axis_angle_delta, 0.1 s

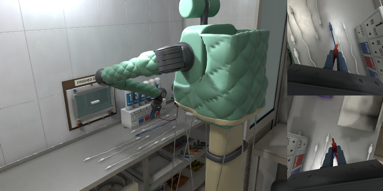R 587 -372 127, 21 -35 -91, -85 -52 0, 12. L 569 -38 126, 17 37 -91, 91 -42 0, 12. Base. Camera -763 1078 880, 75 -59 -31, -63 -78 -4

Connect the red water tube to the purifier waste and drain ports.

right position: 1.7 1.6 0.1; rotation: 0.00 -0.05 1.00 9.4; gripper: 0.0
left position: 1.9 -0.8 0.1; rotation: 0.00 0.01 -1.00 9.0; gripper: 0.0
base: 0.0 0.0 0.0
